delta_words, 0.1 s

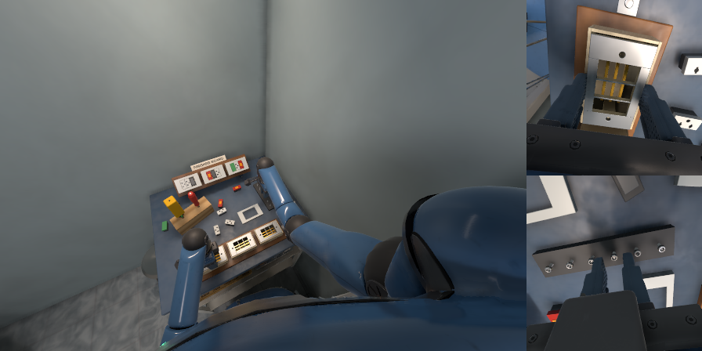R 9 797 522, 0 100 0, 47 0 -88, 22. L -217 790 195, 0 100 0, -44 0 90, 62. Base. Camera 851, 0 78 63, 100 0 0

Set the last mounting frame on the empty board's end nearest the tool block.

R right 1 down 13 away 1 cw 2 L right 0 tipaway 0 close 10 B500500500
